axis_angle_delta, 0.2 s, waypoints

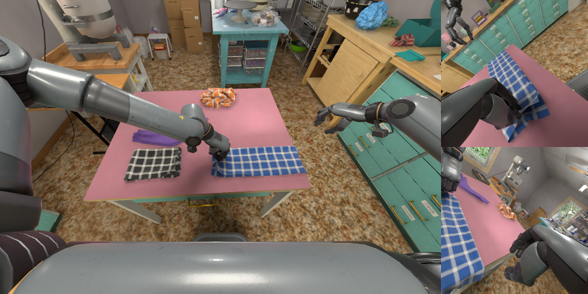R 521 -403 275, 16 10 -98, 80 56 19, 29, tips 17 24 124, 26 70 125, 6 70 125, -15 70 121. L 447 14 168, -1 16 -99, -5 99 16, 0, tips 16 -45 121, 24 -56 125, 6 -50 123, -13 -48 121. Base. Head 0 54. Camera 123 0 695, 58 0 -81, 0 -100 0

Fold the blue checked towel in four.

right position: 0.0 0.0 0.0; thumb: 0.0 0.0 0.0; index: 0.0 0.0 0.0; middle: 0.0 0.0 0.0; ring: 0.0 0.0 0.0
left position: 0.0 0.3 -2.9; rotation: 1.00 0.06 -0.03 3.4; thumb: 0.5 -2.7 -1.5; index: -0.2 2.1 -0.9; middle: 0.0 0.6 -0.3; ring: 0.0 -0.1 0.0
base: 0.0 0.0 0.0
head: 0.0 -0.1
